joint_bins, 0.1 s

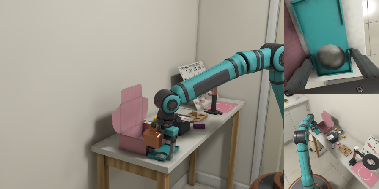R joints -76 23 88 -5 66 -35, 277 787 24, 8 3 -100, -92 -39 -9, 81. Camera -632 1548 558, 79 -57 -24, -58 -81 2

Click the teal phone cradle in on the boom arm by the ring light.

129 129 126 132 132 126 188
